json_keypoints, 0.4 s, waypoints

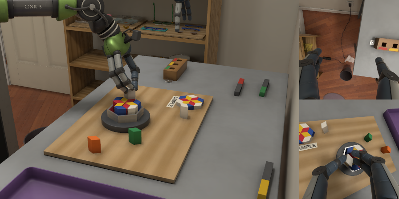R 453 23 104, 47 -33 -82, -19 -94 26, 12, tips 0 -15 145, 12 14 146, -12 15 147. L 433 585 147, 7 7 -99, 2 -100 -7, 126, tips 0 75 145, 12 -74 147, -12 -74 147. Camera 816 -798 491, -32 84 -43, 94 35 0
{"right": {"points": [396.1, 62.0, 201.8, 456.1, 38.0, 99.5, 449.9, 7.8, 107.9], "thumb": [0.0, -14.7, 145.2], "index": [11.5, 14.0, 146.2], "middle": [-11.5, 14.9, 147.1]}, "left": {"points": [424.4, 575.6, 265.9, 434.3, 511.7, 141.2, 432.0, 657.4, 152.0], "thumb": [0.0, 75.2, 145.4], "index": [11.5, -74.1, 146.5], "middle": [-11.5, -74.1, 146.5]}}

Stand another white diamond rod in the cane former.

{"right": {"points": [395.6, 61.3, 185.1, 454.5, 31.7, 84.3, 450.6, 12.8, 89.6], "thumb": [0.0, -12.5, 144.6], "index": [11.5, 13.9, 146.3], "middle": [-11.5, 11.3, 146.1]}, "left": {"points": [424.2, 575.3, 266.0, 434.3, 511.6, 141.3, 432.0, 657.3, 152.2]}}
